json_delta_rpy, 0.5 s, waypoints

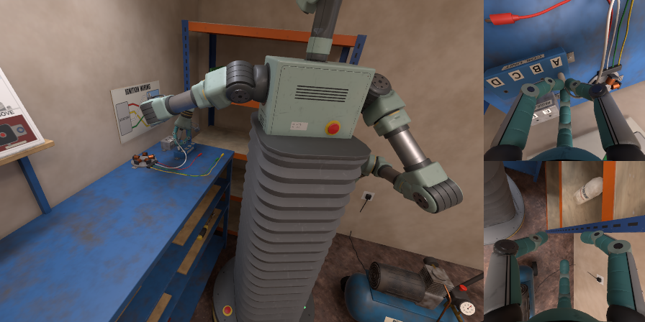R 200 -317 837, 55 25 -80, 64 -74 21, 59, tips 0 -38 146, 32 19 147, -32 19 147. L 417 478 927, -13 27 -96, -99 6 15, 3, tips 0 10 147, 8 -5 145, -10 -4 148. Base. Camera -654 284 1427, 87 -12 -48, -9 -99 9

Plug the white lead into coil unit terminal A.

{"right": {"position": {"x": -0.3, "y": 0.6, "z": 0.4}, "rotation": {"roll": -0.1, "pitch": 0.0, "yaw": 0.0}, "thumb": {"thumb_x": 0.0, "thumb_y": -0.8, "thumb_z": 0.8}, "index": {"index_x": 0.0, "index_y": 0.6, "index_z": 0.1}, "middle": {"middle_x": -1.1, "middle_y": 0.4, "middle_z": -0.1}}, "left": {"position": {"x": -5.1, "y": 2.5, "z": -19.9}, "rotation": {"roll": 0.0, "pitch": 0.5, "yaw": 0.0}, "grip": 0.00, "thumb": {"thumb_x": 0.0, "thumb_y": -2.9, "thumb_z": -1.3}, "index": {"index_x": 1.4, "index_y": -0.6, "index_z": 1.8}, "middle": {"middle_x": 4.8, "middle_y": 1.2, "middle_z": -1.9}}, "base": {"forward": -0.2, "left": 0.0, "turn_left": 0.0}}
